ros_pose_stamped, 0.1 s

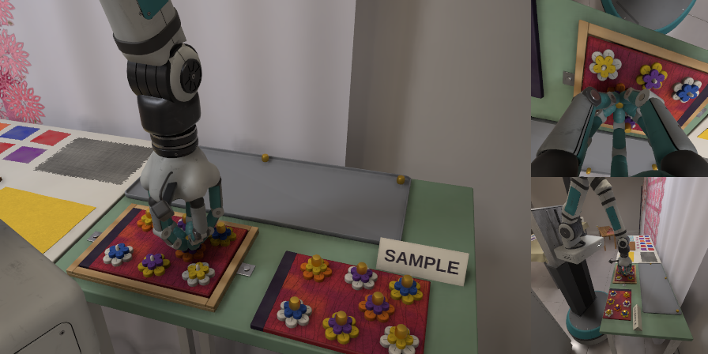R 406 91 43, 0 0 -100, 27 96 0, 9, tips 0 -12 145, 11 -4 146, 8 10 146, -8 10 146, -12 -4 146. Base. Camera 65 -366 491, 63 56 -53, 65 -76 -3
pose: {position: {x: 0.4056, y: 0.0910, z: 0.0434}, orientation: {x: 0.138, y: 0.990, z: 0.001, w: 0.001}}
gripper: {position: 0.0087}
thumb: {thumb_x: 0.0000, thumb_y: -0.0124, thumb_z: 0.1454}
index: {index_x: 0.0114, index_y: -0.0043, index_z: 0.1464}
middle: {middle_x: 0.0077, middle_y: 0.0097, middle_z: 0.1457}
ring: {ring_x: -0.0078, ring_y: 0.0096, ring_z: 0.1463}
little: {little_x: -0.0120, little_y: -0.0039, little_z: 0.1464}
base: {forward: 0.0000, left: 0.0000, turn_left: 0.000}

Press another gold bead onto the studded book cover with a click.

pose: {position: {x: 0.4058, y: 0.0909, z: 0.0411}, orientation: {x: 0.138, y: 0.990, z: 0.001, w: 0.000}}
gripper: {position: 0.0089}
thumb: {thumb_x: 0.0000, thumb_y: -0.0120, thumb_z: 0.1442}
index: {index_x: 0.0114, index_y: -0.0043, index_z: 0.1454}
middle: {middle_x: 0.0085, middle_y: 0.0094, middle_z: 0.1455}
ring: {ring_x: -0.0076, ring_y: 0.0104, ring_z: 0.1460}
little: {little_x: -0.0120, little_y: -0.0039, little_z: 0.1454}
base: {forward: -0.0002, left: 0.0000, turn_left: 0.000}
